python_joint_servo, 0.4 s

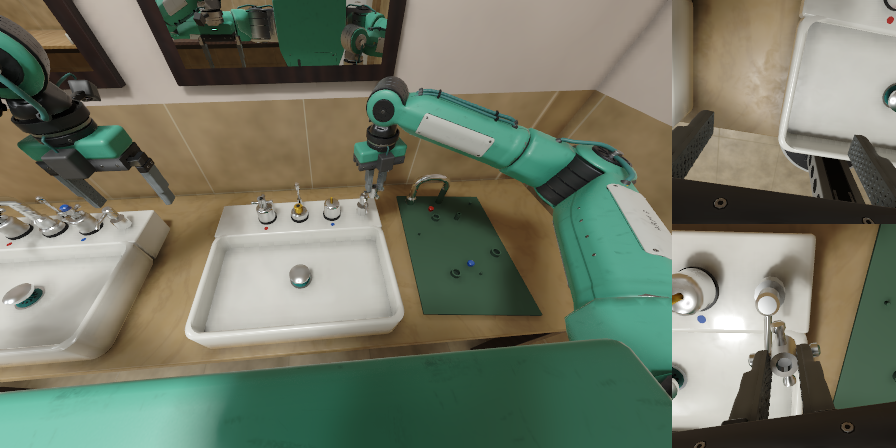R joints 84 35 -75 102 87 -102 54, 577 -141 236, 0 -1 -100, 20 -98 1, 21. L joints 102 68 -77 122 -73 108 -123, 446 333 351, 0 1 -100, 0 -100 -1, 110. Torso joints 643. Base. Camera 132 -5 628, 63 -5 -77, -8 -100 0
right.servo_j([1.464, 0.609, -1.316, 1.779, 1.521, -1.784, 0.949])
right.gripper.move(0.021)
left.servo_j([1.780, 1.187, -1.344, 2.121, -1.278, 1.887, -2.153])
left.gripper.move(0.110)
torso.move(0.643)
base.move(0.000, 0.000, 0.000)

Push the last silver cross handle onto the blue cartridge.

right.servo_j([1.554, 0.398, -1.401, 1.604, 1.557, -1.740, 1.190])
right.gripper.move(0.000)
